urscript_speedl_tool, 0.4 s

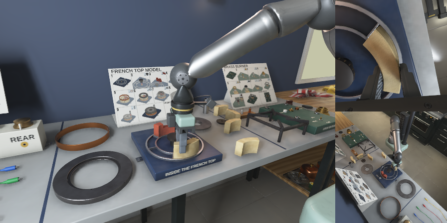R 46 303 504, 0 100 0, 20 0 -98, 26. Base. Camera 1236, 0 34 94, 100 -1 0

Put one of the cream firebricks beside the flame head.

speedl(in_tool([0.000, 0.001, -0.002, 0.00, 0.00, 0.00]), a=5)
rq_move(165)
set_base([0.000, 0.000, 0.000])
